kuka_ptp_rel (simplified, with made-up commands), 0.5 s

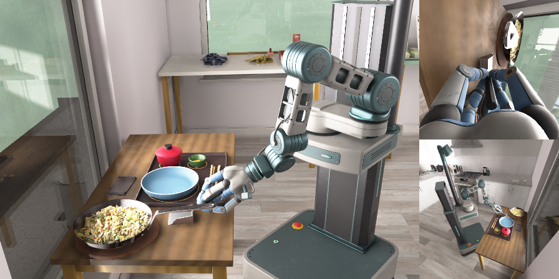R joints -84 102 57 121 30 -51 81, 511 -102 54, 66 -55 -52, -18 -78 60, 10, tips 0 -17 158, 13 0 158, 0 12 158, -16 0 158. Torso joints 461. Base. Camera 1171 669 693, -61 -68 -40, -73 68 -4

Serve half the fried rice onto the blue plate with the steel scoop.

PTP_REL {A1 1.28, A2 0.27, A3 -15.45, A4 7.81, A5 -5.47, A6 6.13, A7 -7.17}
GRIP(0.0)
SET_thumb({thumb_x 0.0, thumb_y 9.5, thumb_z -6.3})
SET_index({index_x -13.7, index_y 0.0, index_z -11.6})
SET_middle({middle_x 0.0, middle_y -14.1, middle_z -12.4})
SET_ring({ring_x 13.7, ring_y 0.0, ring_z -12.3})
